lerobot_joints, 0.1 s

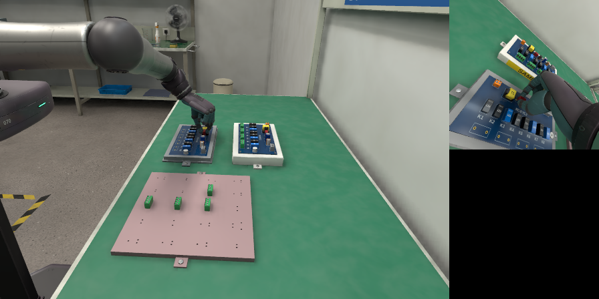R joints 3 88 72 93 52 -77 -78, 533 329 34, 2 0 -100, 100 -3 2, 0, tips 15 38 124, 16 57 125, 7 45 63, -10 43 56, -22 42 51. Torso joints 728. Base. Camera 646 -589 422, -4 89 -45, 100 6 2
{"j1.pos": 2.9, "j2.pos": 87.9, "j3.pos": 72.3, "j4.pos": 92.9, "j5.pos": 51.6, "j6.pos": -76.8, "j7.pos": -77.9, "grip.pos": 0, "thumb_x.pos": 15.0, "thumb_y.pos": 37.7, "thumb_z.pos": 124.0, "index_x.pos": 16.0, "index_y.pos": 56.8, "index_z.pos": 124.7, "middle_x.pos": 6.5, "middle_y.pos": 45.3, "middle_z.pos": 62.8, "ring_x.pos": -10.0, "ring_y.pos": 43.1, "ring_z.pos": 55.7, "little_x.pos": -22.0, "little_y.pos": 42.1, "little_z.pos": 50.6, "t1.pos": 727.7, "forward.pos": 0.0, "left.pos": 0.0, "turn_left.pos": 0.0}

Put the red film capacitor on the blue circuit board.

{"j1.pos": 2.7, "j2.pos": 88.1, "j3.pos": 72.2, "j4.pos": 92.6, "j5.pos": 51.5, "j6.pos": -76.9, "j7.pos": -77.7, "grip.pos": 0, "thumb_x.pos": 16.4, "thumb_y.pos": 47.4, "thumb_z.pos": 120.4, "index_x.pos": 17.8, "index_y.pos": 47.7, "index_z.pos": 121.8, "middle_x.pos": 6.5, "middle_y.pos": 44.7, "middle_z.pos": 63.0, "ring_x.pos": -10.3, "ring_y.pos": 42.5, "ring_z.pos": 56.0, "little_x.pos": -21.4, "little_y.pos": 41.6, "little_z.pos": 50.9, "t1.pos": 727.5, "forward.pos": 0.0, "left.pos": -0.1, "turn_left.pos": 0.0}
